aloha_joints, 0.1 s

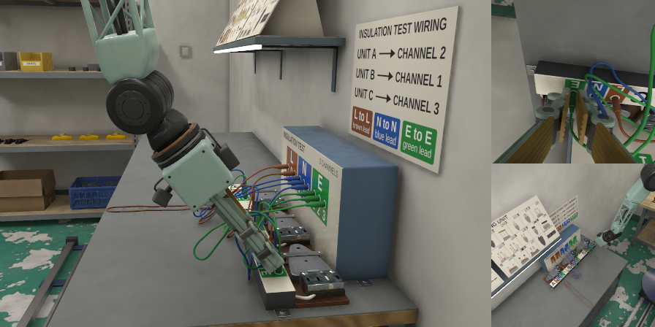R joints -38 48 119 -130 27 165, 757 414 68, 60 2 -80, -1 100 2, 10. Torso joints 157. Base. Camera 618 -262 404, 14 96 -24, 99 -14 1
[-0.658, 0.837, 2.074, -2.267, 0.470, 2.883, 0.06, 0.157, 0.000, 0.000, 0.000]

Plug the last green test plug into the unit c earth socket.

[-0.662, 0.834, 2.076, -2.248, 0.478, 2.862, 0.15, 0.157, 0.000, 0.000, 0.000]
